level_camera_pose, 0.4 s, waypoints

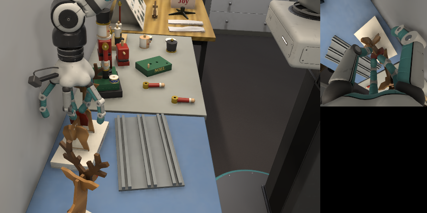R -190 496 679, 0 100 -6, 11 6 99, 20, tips 0 -18 147, 70 -23 147, 10 15 146, -10 15 146, -70 -23 147. Base. Camera 637, 3 57 82, 100 -6 0
R453624420500600494511506599020t500500500i500500500m500500500r500500500l500500500 B500500500

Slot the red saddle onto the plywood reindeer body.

R452622420500600493511507599033m503505503r497506503
